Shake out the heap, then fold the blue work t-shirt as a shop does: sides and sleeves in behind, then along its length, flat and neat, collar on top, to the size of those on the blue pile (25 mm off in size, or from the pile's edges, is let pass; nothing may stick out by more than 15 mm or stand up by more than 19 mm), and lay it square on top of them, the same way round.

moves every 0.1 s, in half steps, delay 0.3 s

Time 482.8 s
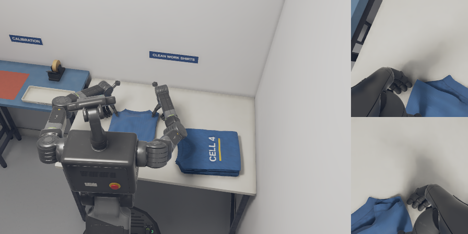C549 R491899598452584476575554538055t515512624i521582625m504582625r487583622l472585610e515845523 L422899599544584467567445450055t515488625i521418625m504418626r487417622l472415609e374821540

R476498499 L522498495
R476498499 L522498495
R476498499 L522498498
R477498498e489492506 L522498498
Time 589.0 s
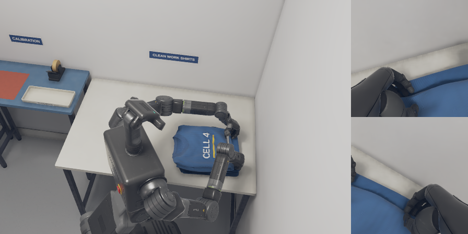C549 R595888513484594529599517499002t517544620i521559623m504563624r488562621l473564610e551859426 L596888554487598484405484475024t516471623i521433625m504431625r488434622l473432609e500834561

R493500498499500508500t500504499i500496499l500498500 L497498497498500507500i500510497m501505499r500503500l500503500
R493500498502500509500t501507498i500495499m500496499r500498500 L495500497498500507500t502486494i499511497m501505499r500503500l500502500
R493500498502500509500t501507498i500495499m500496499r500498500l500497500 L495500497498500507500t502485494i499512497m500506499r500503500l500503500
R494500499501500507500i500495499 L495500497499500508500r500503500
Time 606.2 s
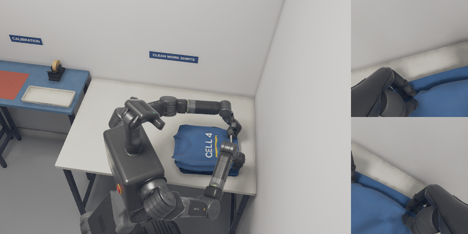C549 R595887513476592530597525499001t518542623i520559626m504557625r488552622l472553610e552857428 L597888553479596482406475476001t518463623i523447626m504447625r488452621l473451609e505831558

R517498499 L517498499
R517496499500502503500 L516498497
R517496499 L516496497500500500500
R517496499t500522489i500482493m500492496 L517496499498500501500
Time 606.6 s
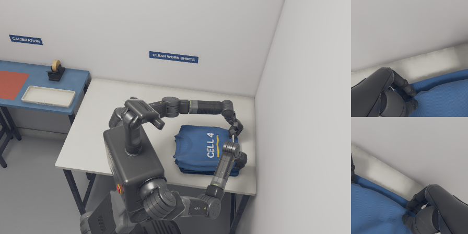C549 R597887513476592529597526499001t518542623i520559626m504557625r488552622l472553610e553856429 L599887554478596482407474476001t518463623i523447626m504447625r488452621l473451609e509830555

R517498499t499514494i500487495m500494497 L517496499
R517496499t499509497i500489497m500496499 L514496499
L509496498
R504496499m501496498
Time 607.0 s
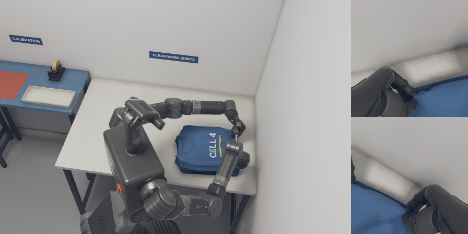C549 R601887514475592529596527498001t518542623i520559626m504557625r488552622l472553610e555854430 L602887554477596481407473476001t518463623i523447626m504447625r488452621l473451609e512828552

Rt499511496m501495498r500498499
Rt499512496
hold
Rr500499500 L499498498
Ri500489496l500499500
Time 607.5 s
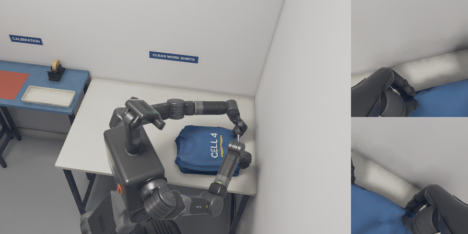C549 R603886514475592529596527498002t518541623i520558626m504557626r488552622l472553610e555853430 L604887554477595481407473476001t518463623i523447626m504447625r488452621l473451609e515827550

hold
L499498498
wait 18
Rt498510497i500490497r500500499l500501500 Lt501474489i496517493m500508496r500502499l500499500
Rt498504499i500494498m500498499r500503500l500504500 Lt499485495i497508496m500503498r500497500l499495500
Rt497498500i500497499m500500499r500506500l500505500 Lt498497500i498499499m500497500r500493500l500492500
Rt497496500i500498499l501505500 Lt498500501i499496499m500496500r500493500
Rt497497500l500504500 L499498498t498500501i499497499m500497500r500492500l500494500
Rt497498500i500499499 Lt498499500r500497500l500497500
Rt498497500i500502499m500503500r500503500l500504500 Lt498502500i499496499m500496499r500496500l500495500
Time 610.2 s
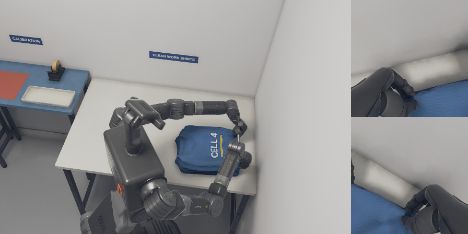C549 R603886514475592529596527498004t518539624i521558626m504557626r487554622l472555609e555853430 L604887554477595481407473476002t517463624i522446626m504445626r487449621l472447609e515827550

Rt498497500i500503499 Lt498503499
R500496497t498497500m500502500
Rt499497500i500502500m500501500r500502500l500502500 Lt499503500i501499501r500498500
Rt499496500i500503501m500503500r500503500l500503500 L499496498t499505500i501499501m500498501r500497500l500497500
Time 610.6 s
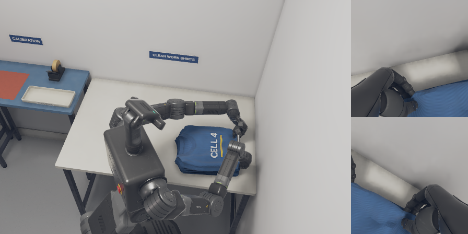C549 R603886514475592529596527498008t515535624i521557625m504558625r487558622l472560609e555853430 L605887554477595481407473476007t516464625i521441625m504441626r487442621l473440609e515827549

Ri500501501m500502500r500502500l500502500 Lt499505500
R499494498t500495500i500503500m500503500r500503500l500503500 L499492498t499506500i500498500m500498500r500497500l500497500
R499490498t500497500i500501500m500501500l500501500 L500488497i500499500l500499500
R502484499t501496500i500503500m500503500r500504500l500503500 L502484499t500505500i500497500m500497500r500497500l500497500
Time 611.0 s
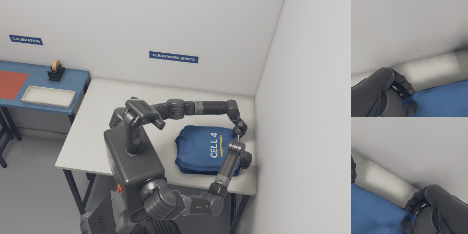C549 R603886514475592529596527498013t514532624i521561625m504560625r487560622l473562609e556853430 L604887554477595481407473476013t515467624i521439625m504439625r487440621l473438609e515827549

R502484499t501500500m500502500r500502500 L500482497t501500500i500498500m500498500r500498500l500498500
R500480497i500502500m500502500r500502500l500503500 L500480497i500498500m500498500r500498500l500498500
R499478498 L499476498i500498500l500499500
R499474498i500501500m500501500 L499474498i500499500
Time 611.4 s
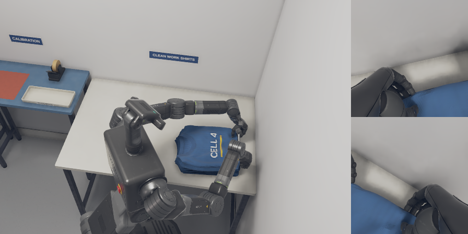C549 R604885514475592529596527498021t514527624i521564625m504563625r487564622l473566610e556853430 L605886554477596481407473476022t514473624i521437626m504436625r487436621l473434609e515826550

R499472498 L496472498i500499500m500499500r500499500l500499500
R496472498m500501500r500501500 L497472497
R496472498 L496472498
R496474498 L497472497
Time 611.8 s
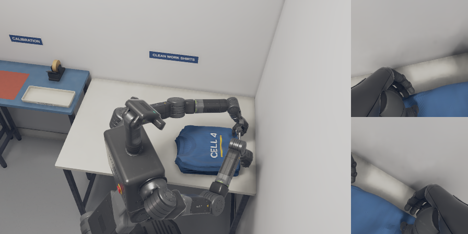C549 R604882513475592529596527498023t515528624i521565625m504565625r487566622l473568610e557851431 L605883554477595481407473476023t515472624i521434626m504434625r487434621l473432609e515825550

R496472498 L495472497
R493472498 L493472498
R493472498 L492472499e496484514
R493472498e513486500 L492472499e498484510
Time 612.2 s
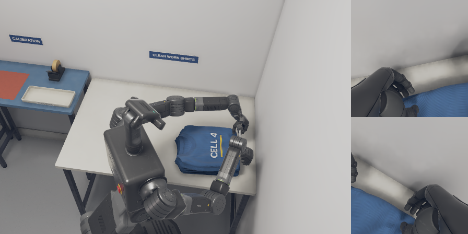C549 R603877514475592529596527498023t515528624i521566626m504566625r487567622l473568610e558850432 L605878554477596481407473476023t515472624i521434626m504434625r487433621l473431609e515823552

R493470498e516482497 L492470496
R495476497e515484496 L493478498
L496486498
hold
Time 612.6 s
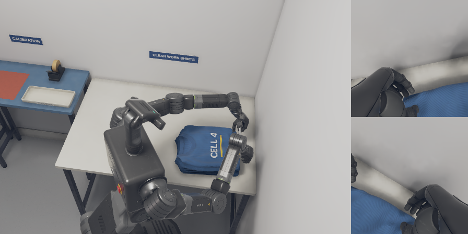C549 R602872514475592530596527498023t515528624i521566626m504566625r487567622l473568610e559849432 L604872554477596481407473476023t515472624i521434626m504433625r487433621l473431609e513821554

hold
hold
R467492494e506502488 L465492505i500501500
R434486492m500499500r500499500e513502474 L430486513r500501500
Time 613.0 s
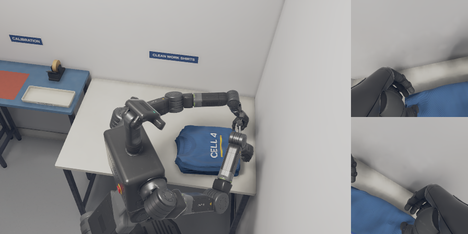C549 R602869513475592529596527498023t515528624i521566626m504566625r487567622l473568610e560847431 L603870554477596481407473476023t515472624i521434626m504433625r487433621l473431609e513820555

R410484488e516498466 L404484521501500502500m500501500
R407482487i500499500m499500500l500499500e519490472 L403482520m500499500l500501500
R410484488m500499500e520484476 L405482520t501496499i500502499m500501499
R412486486m501500500e522480482 L408484520t500499500i500501500m500501500
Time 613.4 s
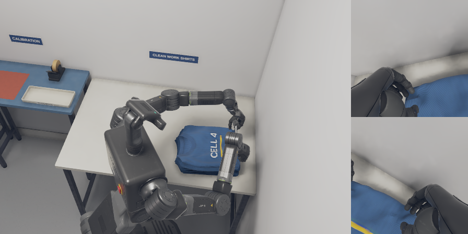C549 R597868513475592530596527498023t515528624i521566626m504566625r487567622l473568610e561847429 L598869555477596481407473476023t515472624i521434626m504433625r487433621l473431609e507822561

R412486486t500501500m500499500e521476488 L410482519t501497500i500502500
R412484486t501500500i500499500r500499500e521472494 L408482520t500501501i500499501r500501500
R412482486t500501500e520468499 L408480520t500498500i500501500
R412482486t501500500l500499500e519466508 L408484520t500501500i500499500l500501500
